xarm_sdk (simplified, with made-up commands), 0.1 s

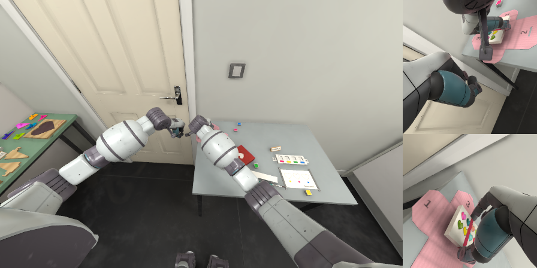R 744 3 841, 7 -51 -86, 99 13 1, 45, tips 22 13 153, 22 102 154, 9 55 79. L 654 230 893, 5 20 -98, -87 49 5, 0, tips 48 -78 127, 30 -53 80, 8 -50 80. Base. Camera 116 9 1539, 66 8 -75, 12 -99 0
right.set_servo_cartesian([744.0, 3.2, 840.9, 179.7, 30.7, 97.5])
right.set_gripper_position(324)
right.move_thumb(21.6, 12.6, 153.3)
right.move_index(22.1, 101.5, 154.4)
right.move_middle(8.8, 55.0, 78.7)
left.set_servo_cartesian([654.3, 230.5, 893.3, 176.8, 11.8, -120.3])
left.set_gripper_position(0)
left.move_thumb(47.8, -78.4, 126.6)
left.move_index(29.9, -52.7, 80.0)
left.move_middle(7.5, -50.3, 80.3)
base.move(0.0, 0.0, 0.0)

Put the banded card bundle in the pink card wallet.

right.set_servo_cartesian([743.4, 4.1, 836.4, 179.7, 30.7, 97.6])
right.set_gripper_position(216)
right.move_thumb(22.2, 25.4, 152.4)
right.move_index(23.2, 89.5, 153.5)
right.move_middle(8.8, 55.1, 78.6)
left.set_servo_cartesian([654.3, 230.6, 893.3, 176.8, 11.8, -120.3])
left.move_thumb(46.4, -80.0, 125.7)
left.move_index(30.1, -52.4, 79.9)
left.move_middle(7.5, -50.3, 80.2)
base.move(0.0, 0.1, 0.0)
